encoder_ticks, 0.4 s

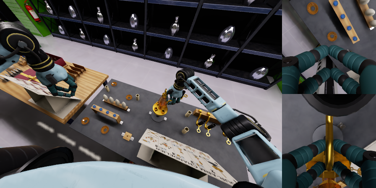R joints 51 25 -53 79 -120 98 10, 511 -130 184, -9 10 -99, -85 -52 2, 4, tips 18 -9 130, 19 11 131, -19 13 131, -19 -13 131. L joints 104 93 -85 126 -79 106 -14, 341 372 399, 0 0 -100, 67 -74 0, 0, tips 19 6 130, 19 -7 131, -19 -4 130, -19 9 130. Torso joints 820. Base. Head 9 53. Camera 127 13 733, 60 9 -80, 15 -99 0
2624,2332,1444,2951,678,3163,2159,4,18,-9,130,19,11,131,-19,13,131,-19,-13,131,3230,3110,1080,3482,1146,3249,1889,0,19,6,130,19,-7,131,-19,-4,130,-19,9,130,820,0,0,2048,2149,2647

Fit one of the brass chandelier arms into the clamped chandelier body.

2618,2329,1438,2942,671,3149,2156,0,18,10,120,18,-19,112,-20,-17,114,-20,16,114,3230,3110,1080,3482,1146,3249,1888,0,19,4,129,19,-4,129,-19,-1,128,-19,5,129,820,0,0,2048,2149,2647
